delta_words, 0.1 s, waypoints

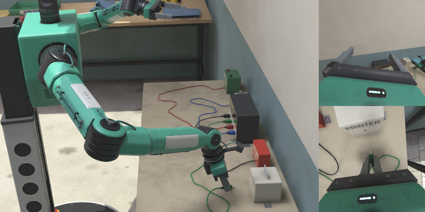R 196 946 1256, 34 94 1, 1 0 -100, 13. L 44 513 1931, 95 7 -31, -32 12 -94, 110. Camera 993, -2 45 89, 100 4 0

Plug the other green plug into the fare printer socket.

R right 30 tipaway 0 close 13
